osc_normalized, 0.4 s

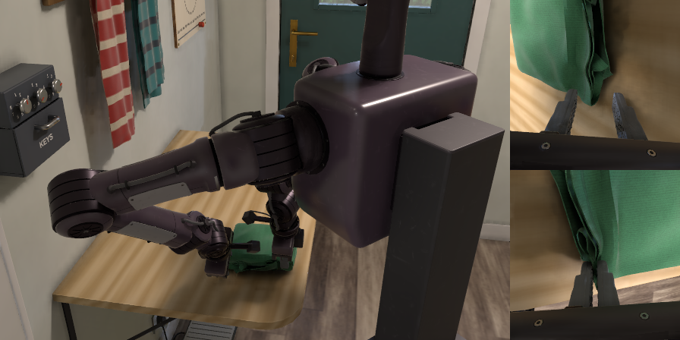R 287 12 36, 17 -17 -97, 69 -68 24, 5. L 366 137 38, 43 -43 -79, -57 55 -61, 40. Base. Camera -540 665 861, 73 -50 -47, -56 -83 0

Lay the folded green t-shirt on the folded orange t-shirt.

[0.000, 0.003, -0.019, -0.017, -0.018, -0.001, 0.96, 0.007, -0.015, -0.028, 0.180, 0.186, -0.002, 0.33, 0.000, 0.000, 0.000]
